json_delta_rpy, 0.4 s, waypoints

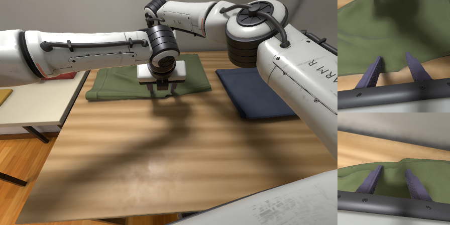R 764 -152 801, 49 -10 -87, -19 -98 0, 64. L 550 -110 801, 50 -10 -86, -19 -98 0, 64. Base. Head -16 50. Camera 143 -21 1161, 62 -18 -76, -27 -96 0

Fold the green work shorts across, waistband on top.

{"right": {"position": {"x": -1.0, "y": 0.3, "z": -3.0}, "grip": 0.45}, "left": {"position": {"x": 0.1, "y": 0.0, "z": -1.9}, "rotation": {"roll": 0.0, "pitch": 0.2, "yaw": 0.0}, "grip": 0.45}, "base": {"forward": -0.1, "left": 0.0, "turn_left": 0.0}}
